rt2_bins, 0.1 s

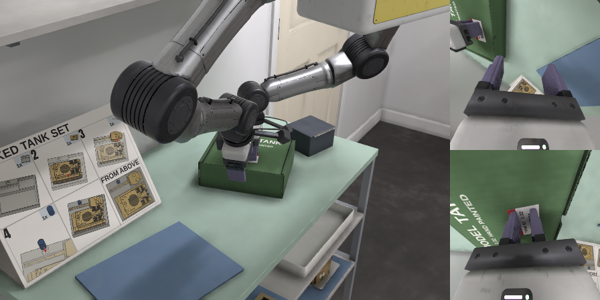R 318 48 91, -2 2 -100, -68 73 3, 20. L 147 228 209, 26 -32 -91, -56 72 -41, 72. Base. Camera -650 903 832, 68 -54 -49, -61 -79 1

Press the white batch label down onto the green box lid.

0 128 128 128 128 128 128 200 128 128 128 128 128 128 61 128 128 128
